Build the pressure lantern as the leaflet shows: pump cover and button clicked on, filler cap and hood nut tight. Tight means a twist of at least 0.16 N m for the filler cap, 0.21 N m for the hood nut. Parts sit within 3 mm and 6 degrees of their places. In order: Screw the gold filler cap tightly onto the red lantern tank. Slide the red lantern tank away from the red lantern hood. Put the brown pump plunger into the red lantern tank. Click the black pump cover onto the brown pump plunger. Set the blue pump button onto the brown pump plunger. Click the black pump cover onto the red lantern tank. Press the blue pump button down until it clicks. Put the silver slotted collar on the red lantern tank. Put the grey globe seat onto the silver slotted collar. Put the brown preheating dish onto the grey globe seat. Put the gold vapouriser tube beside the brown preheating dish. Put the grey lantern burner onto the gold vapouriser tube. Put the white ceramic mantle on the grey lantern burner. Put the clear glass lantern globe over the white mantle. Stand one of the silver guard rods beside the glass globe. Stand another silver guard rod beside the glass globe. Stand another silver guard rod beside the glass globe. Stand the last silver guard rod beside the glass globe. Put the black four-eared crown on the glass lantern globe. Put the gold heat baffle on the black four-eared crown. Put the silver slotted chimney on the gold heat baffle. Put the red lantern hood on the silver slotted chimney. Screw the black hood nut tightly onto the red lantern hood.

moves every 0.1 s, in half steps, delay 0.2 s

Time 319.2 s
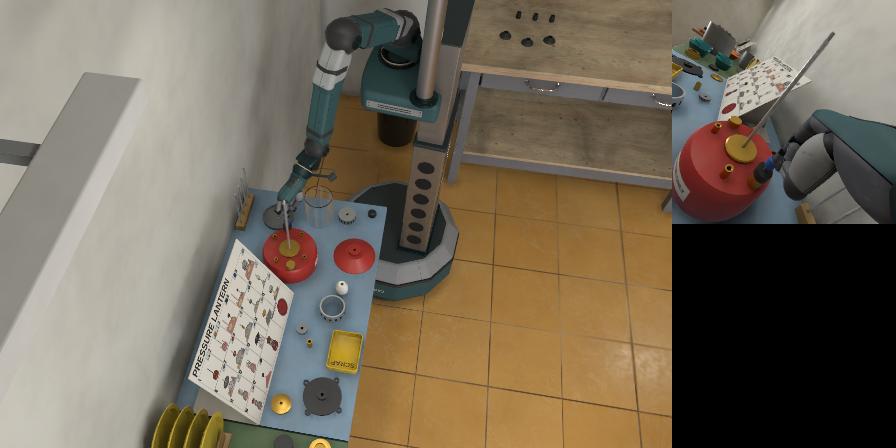C555 R459906542484594469435466432000t522544581i517549625m506543574e502784606

Ri501497499
hold
R503514501i501494498
Ri500496499
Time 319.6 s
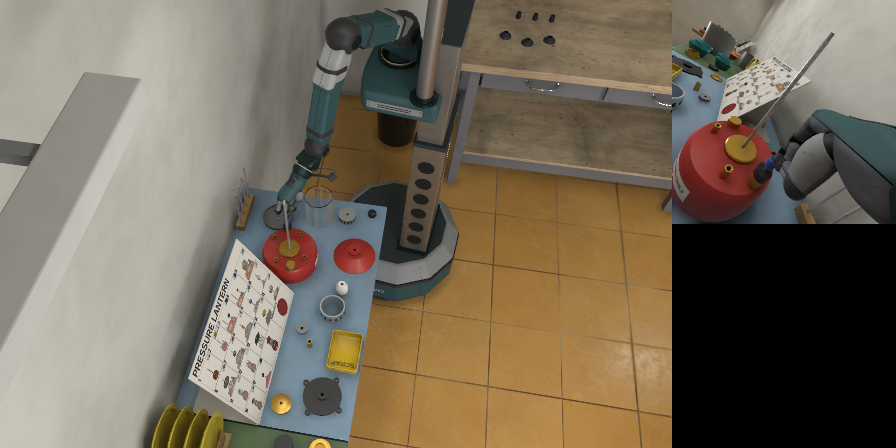C555 R459906543484594469436466432000t522544581i517550625m506543574e502784606

R503516501
R500518500
hold
R501518502504500498500
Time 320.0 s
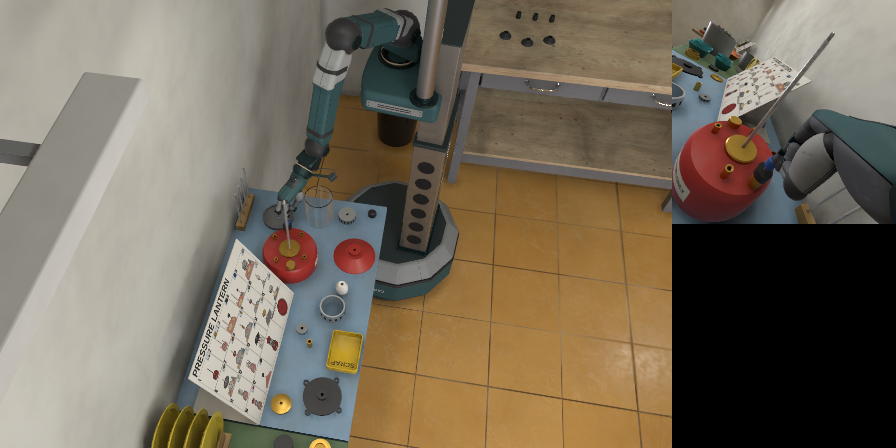C555 R459906542484593468436466432000t522544581i517548625m506543574e502785606

Ri500499500
hold
Ri500498499
R501514502
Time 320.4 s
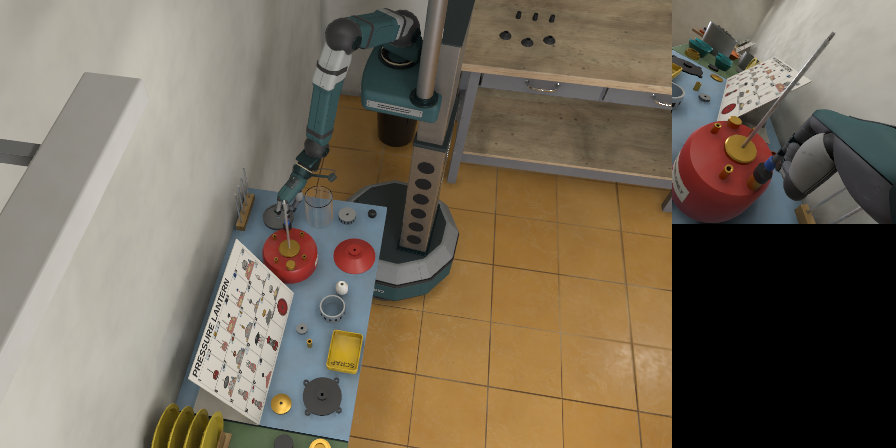C555 R458906542484593468436466432000t522544581i517548625m506543574e502785606

R501508502
R503502501i501496499
R503494501
R500482500i501496499
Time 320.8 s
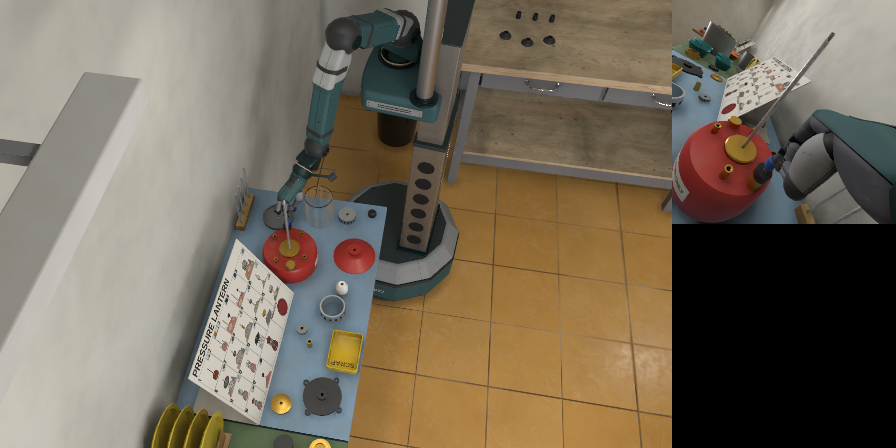C555 R458906542484594469436466431000t522544581i517548625m506543574e502784606

R500472500i500499500
R501472502i499502501
R501478502
R500488500
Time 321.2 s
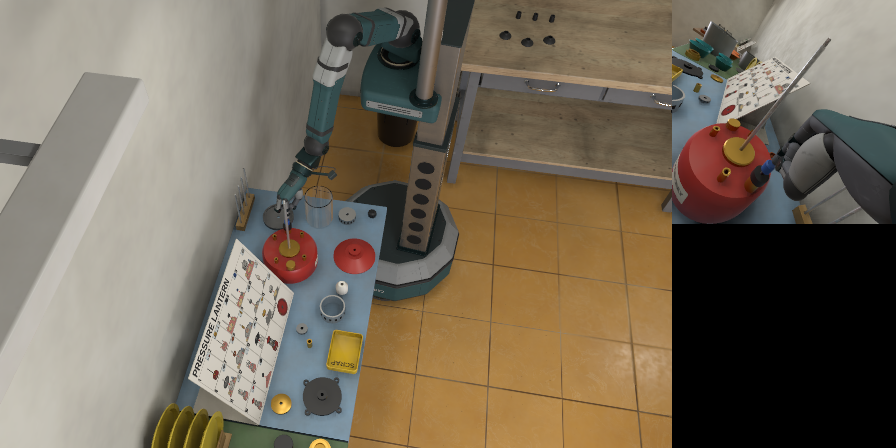C555 R459903542485594469435467431000t522544581i518545624m506543574e503781607

hold
hold
hold
hold
hold
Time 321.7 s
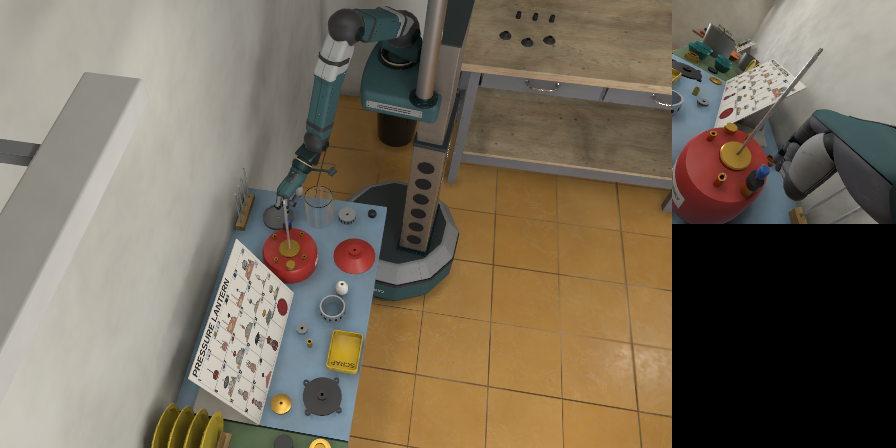C555 R459900543485594470435467431000t522544581i517548624m506543574e504779609

Rt499501502i499503501
Rt499498517i498517504
Rt496481538i497538504
Rt495458540i498549499
Rt495448526i500541496
Rt498463508i501525495
Rt499480499
